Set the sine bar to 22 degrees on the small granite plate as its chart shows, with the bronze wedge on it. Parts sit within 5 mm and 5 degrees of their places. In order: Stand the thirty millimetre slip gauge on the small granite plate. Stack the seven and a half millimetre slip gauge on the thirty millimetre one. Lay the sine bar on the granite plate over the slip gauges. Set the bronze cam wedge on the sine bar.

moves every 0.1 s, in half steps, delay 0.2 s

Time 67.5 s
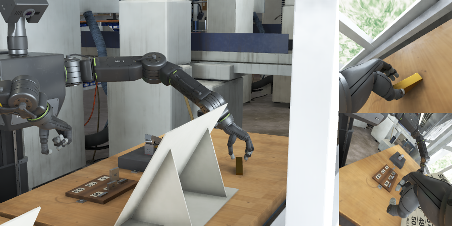C511 R426587560502600505548494587011t515522591i514556591m506536562r492533555l482533550e343554540 L560619657500600500401500512030t512482604i518440605m503440605r489439602l477438592e485548710

L498524502t500496500i500506500m500505500r500504500l500505500
Lt500496500i500506500m500505500r500504500l500505500
Lt500496500i500501500m501500500r500504500l500505500
Lt500497499i500503499m501501499r500506500l500506500
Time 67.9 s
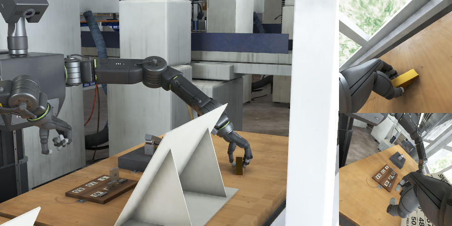C511 R426587560502600505548494587011t515522591i514556591m506536562r492533555l482533550e343554540 L559625657500600500401500512021t513478604i518445606m503445605r489443602l477444592e485551709

Lt501488496i499508497m500503498r500507500
Lt502480493i499513496m500507498r501502499
Lt502477492i499513496r501503499
Lr501504499
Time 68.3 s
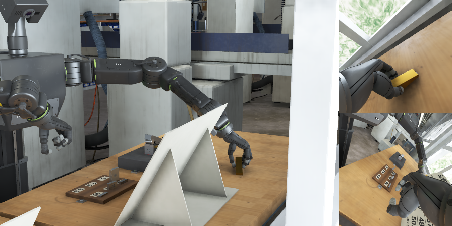C511 R426587560502600505548494587011t515522591i514556591m506536562r492533555l482533550e343554540 L559626657500600500401500512018t513477604i518447605m503446605r489448603l477450592e485552709

Lt502477492i500513495m500506498r500503499l500501500
hold
L498490502r500504499
L496472502
L484450509496502500500
L463428520492506500500
L436418539488510501500
